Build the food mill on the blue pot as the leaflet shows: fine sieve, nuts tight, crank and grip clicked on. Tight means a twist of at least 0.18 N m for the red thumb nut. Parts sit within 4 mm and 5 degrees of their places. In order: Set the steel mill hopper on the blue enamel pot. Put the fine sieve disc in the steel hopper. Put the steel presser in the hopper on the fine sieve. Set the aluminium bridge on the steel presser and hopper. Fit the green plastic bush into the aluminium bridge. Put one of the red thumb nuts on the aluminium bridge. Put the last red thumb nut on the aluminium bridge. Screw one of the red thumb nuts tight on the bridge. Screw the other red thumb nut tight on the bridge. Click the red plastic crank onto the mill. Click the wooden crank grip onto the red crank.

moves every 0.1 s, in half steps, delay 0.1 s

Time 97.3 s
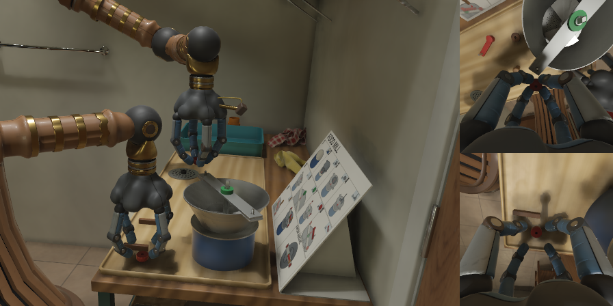C518 R457623447500600500576500435058t500461679i538500679m500539679r462500678e370544390 L486582486500600501532501405021t500519678i521500678m500478679r479500678e449518584

R497500501 L518502491498514499500
R497498501 L506504499498506499500
L499500502t500492496i493501497m500513494r510499495
hold
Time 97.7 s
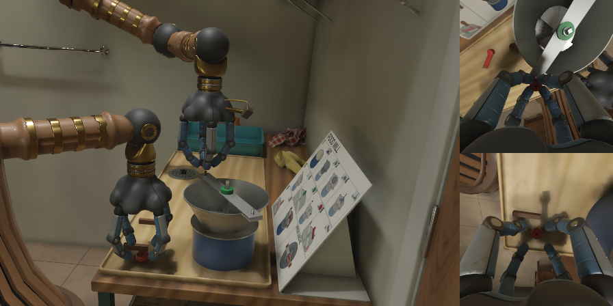C518 R457624447500600500576500435058t500461679i538500679m500539679r462500678e369545390 L490583483500600500522500402021t500519678i521500678m500478679r479500678e451515580

hold
Lr510500495
hold
R499498502 L498500503
R501498503
hold
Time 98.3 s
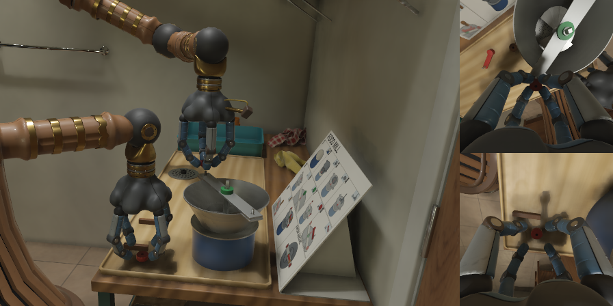C518 R457624447500600500576500435058t500461679i538500679m500539679r462500678e369545390 L490583483500600500522500402022t500519679i521500678m501478679r479500678e450515581

L498498503
hold
hold
R497514501t500505500i495500500m500495500r504500500 L501502503i492500497m499514493
R497528501499498502500t500510500i489500500m500490500r510500500 L502506501
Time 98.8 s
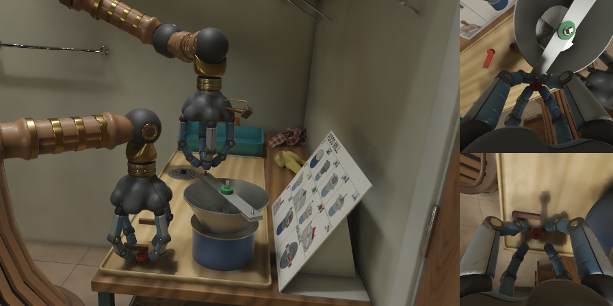C518 R457624447500600500576500435058t500461679i538500679m500539679r462500678e369545391 L490583484500600500522500402022t500519679i521500678m501478679r479500678e450515581

R497522501t500511500i488500500m500489500r511500500 L500508500
R499508502t500511500i488500500m500488500r511500500 L499508502
Rt500511500i489500500m500488500r511500500 L498508503
Rt500502499i496500498m500497499r503500499 L498508503
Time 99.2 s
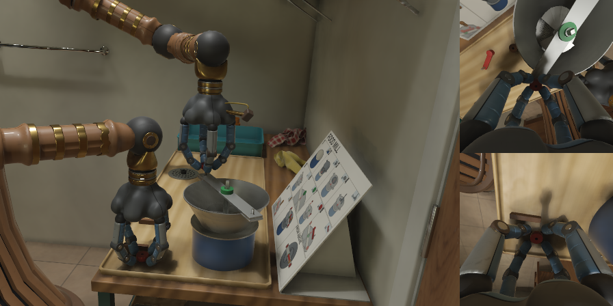C518 R457629447499600500577501436036t500473679i527500679m500528679r472500679e369546392 L490585484500600500522500402022t500519679i521500679m500478679r479500678e450516580

Rt500505497i490500495m500491496r509500496 L499506502
Rt500509495i486500492m500486492r514500493 L499506502
Rt500511495i484500492m500484492r516500492 L497504501
Ri485501493m500486493 L496502502
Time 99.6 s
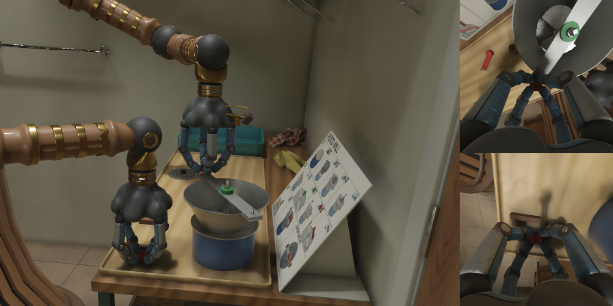C518 R457629447499600500577500436023t500479677i520499677m500521677r478500677e369546392 L490587484500600500522500402022t500519679i521500679m500478679r479500678e450516580

Rt500509496
hold
Ri485500492 Lt501490495i490499495m499515492r511500495
Lt501489494i489499494m499517491r513500494
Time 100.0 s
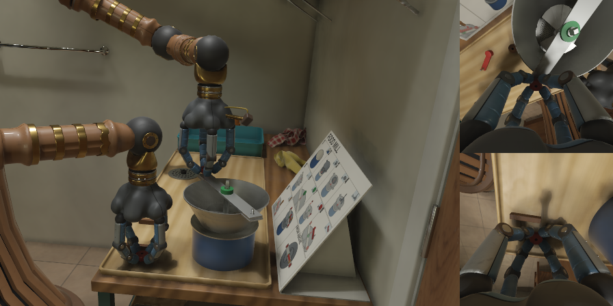C518 R457629447499600500577500436022t500480678i520500678m500521677r479500677e369546392 L490587484500600500522500402022t500520679i521500679m500478679r479500678e450516580

Lt501491496i492500496m499514493r509500496
Lt501491495
R497494501 L499500502t501491495
R496476499 Lt501491495
R494454498e506484487 Lt501491495i492500495r511500494
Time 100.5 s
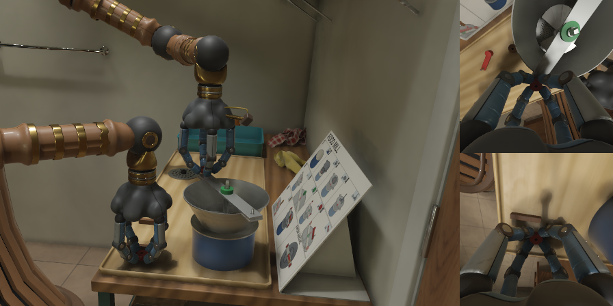C518 R457628447499600500577500436022t500480678i520500678m500521677r479500677e369546392 L490587484500600500522500402022t500519679i521500678m500478679r479500679e450516580

R493428496e507474478 Lt501490495i490500495m499516492r512500494
R493406488e508468474 Lt501491496i493500496m499514493r510500495
R503396488500500500500e518464476 Lt501491496
R519396486e532460481 Lt501490495i491500496m499515492r511500495
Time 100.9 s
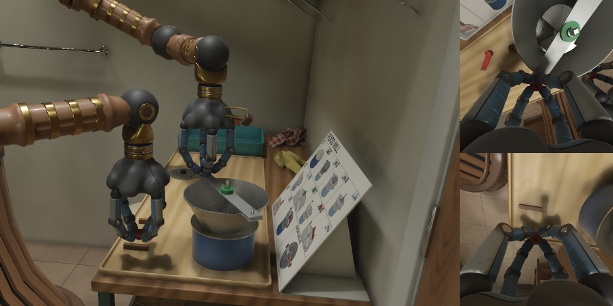C518 R456611445500600500577500436022t500480678i520499678m500521677r479500677e369542387 L490587484500600500522500402022t500520679i521500678m500478679r479500679e450516580

R533402486e545454490 Lt501491495i492500496m499514493r509500495
R543406486e552450494 Lt501490495i491500496m499515492r511500495
R556412485e559446498 Lt501491495i492500496m499514493r510500495
R564420483e563444506 Lt501491495m499515492
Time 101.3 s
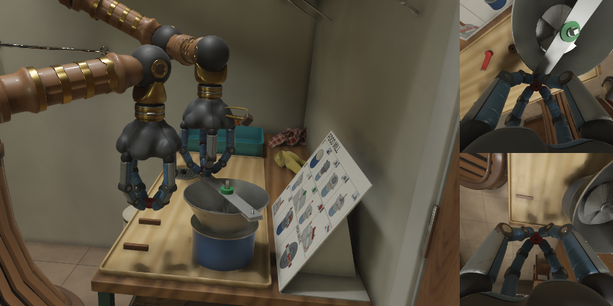C518 R464590441500600500577500436022t500480678i520499678m500521677r479500677e376532383 L490587484500600500522500402022t500519679i521500678m500478679r479500679e450516580

R574430482e566444513 Lt501490494i490500495m499516491r512500494
R583440483e568446521 Lt501491495i492500496m499515492r511500495
R589452485e569448529 Lt501491495
R592462485e570446535 Lt501490495i490500496m499516492r512500494
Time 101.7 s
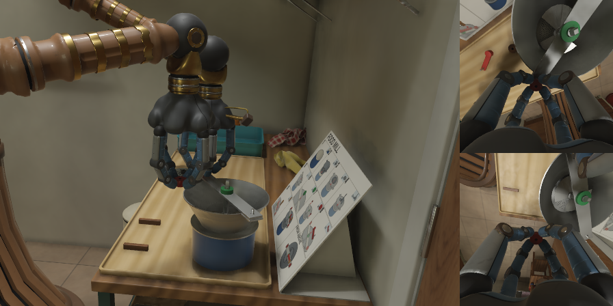C518 R482575437499600500577501436022t500480678i520499678m500521677r479500677e390520385 L490587484500600500522500402022t500519678i521500678m500478679r479500679e450516580

R597476485e569450544 Li492500497m499514493r511500495
R598488486e569456556 Lt501490495i491500496m500516492r512500494
R597506488e566464566 Lt501489494i489500494m500518491r514500493
R590524491e564470574 Lt501488494i488500494m500518490
